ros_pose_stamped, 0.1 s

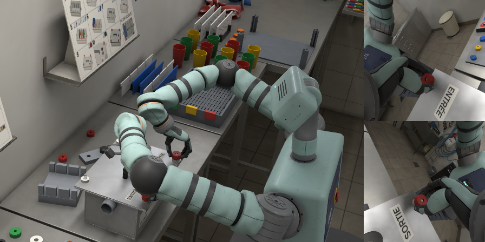R 434 -115 163, 0 0 -100, -92 -39 0, 22, tips 13 20 104, 20 55 105, 5 55 105. L 434 115 162, 0 -1 -100, 93 -36 0, 21, tips 12 -21 104, 20 -55 106, 6 -55 106. Base. Camera -36 1379 1256, 25 -81 -53, -93 -36 11
right_pose: {position: {x: 0.4337, y: -0.1150, z: 0.1627}, orientation: {x: 0.835, y: -0.550, z: 0.001, w: 0.001}}
right_gripper: {position: 0.0217}
right_thumb: {thumb_x: 0.0129, thumb_y: 0.0205, thumb_z: 0.1044}
right_index: {index_x: 0.0204, index_y: 0.0547, index_z: 0.1048}
right_middle: {middle_x: 0.0055, middle_y: 0.0549, middle_z: 0.1049}
left_pose: {position: {x: 0.4337, y: 0.1148, z: 0.1620}, orientation: {x: 0.823, y: 0.567, z: -0.003, w: 0.001}}
left_gripper: {position: 0.0211}
left_thumb: {thumb_x: 0.0121, thumb_y: -0.0215, thumb_z: 0.1041}
left_index: {index_x: 0.0199, index_y: -0.0555, index_z: 0.1055}
left_middle: {middle_x: 0.0056, middle_y: -0.0549, middle_z: 0.1055}
base: {forward: 0.0000, left: 0.0000, turn_left: 0.000}

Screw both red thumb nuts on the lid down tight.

right_pose: {position: {x: 0.4329, y: -0.1152, z: 0.1625}, orientation: {x: 0.684, y: -0.729, z: 0.001, w: 0.001}}
right_gripper: {position: 0.0072}
right_thumb: {thumb_x: 0.0165, thumb_y: 0.0414, thumb_z: 0.0984}
right_index: {index_x: 0.0189, index_y: 0.0460, index_z: 0.1020}
right_middle: {middle_x: 0.0045, middle_y: 0.0460, middle_z: 0.1019}
left_pose: {position: {x: 0.4359, y: 0.1147, z: 0.1623}, orientation: {x: 0.933, y: 0.360, z: 0.002, w: 0.001}}
left_gripper: {position: 0.0067}
left_thumb: {thumb_x: 0.0144, thumb_y: -0.0406, thumb_z: 0.0983}
left_index: {index_x: 0.0183, index_y: -0.0447, index_z: 0.1023}
left_middle: {middle_x: 0.0052, middle_y: -0.0446, middle_z: 0.1015}
base: {forward: 0.0002, left: 0.0000, turn_left: 0.000}
